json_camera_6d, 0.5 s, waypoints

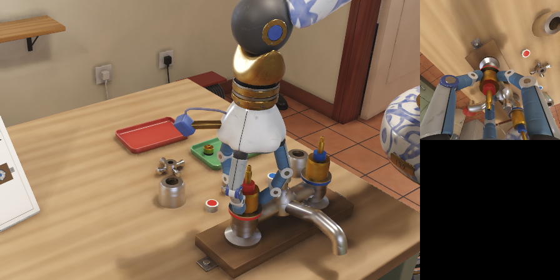R 50 78 794, -5 87 49, 39 -44 81, 30, tips 0 -23 147, 18 12 146, -21 12 146. Camera 556, 4 -87 -50
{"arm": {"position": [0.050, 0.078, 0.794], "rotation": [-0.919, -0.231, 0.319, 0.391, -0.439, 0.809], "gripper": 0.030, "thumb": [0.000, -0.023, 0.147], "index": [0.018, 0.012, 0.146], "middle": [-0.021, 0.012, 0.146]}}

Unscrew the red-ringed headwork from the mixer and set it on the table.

{"arm": {"position": [0.051, 0.078, 0.793], "rotation": [-0.762, 0.288, -0.580, -0.646, -0.404, 0.648], "gripper": 0.015, "thumb": [0.000, -0.008, 0.141], "index": [0.003, 0.000, 0.138], "middle": [-0.006, 0.004, 0.139]}}
